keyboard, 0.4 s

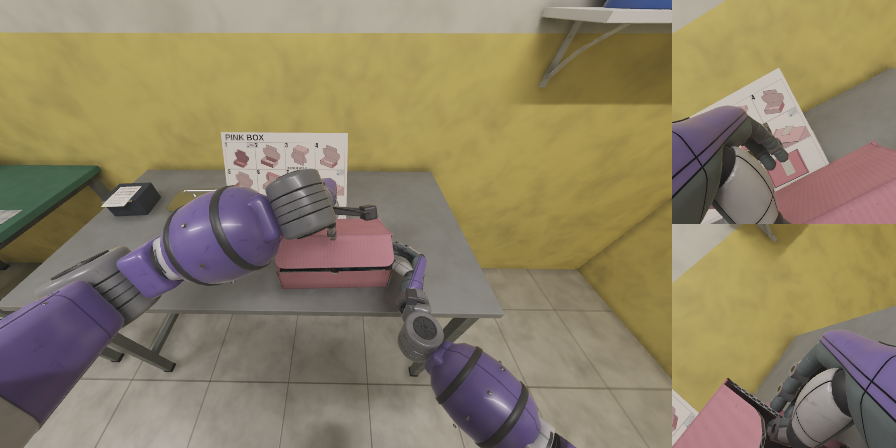R 138 456 370, -53 13 84, 84 0 54, 6, tips 15 34 124, 21 55 125, 4 55 125, -13 65 121. L -9 338 358, 12 96 24, 5 23 -97, 70, tips 15 -4 124, 21 -89 126, 4 -89 126, -13 -90 122. Base. Head 0 45. Camera 580, 0 71 71, 100 0 0

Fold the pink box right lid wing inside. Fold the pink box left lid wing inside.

R> z19 thumb 0 -12 0 index 0 15 0 middle 0 13 0 ring 0 12 1 L> d59 f32 w2 k3 e2 j7
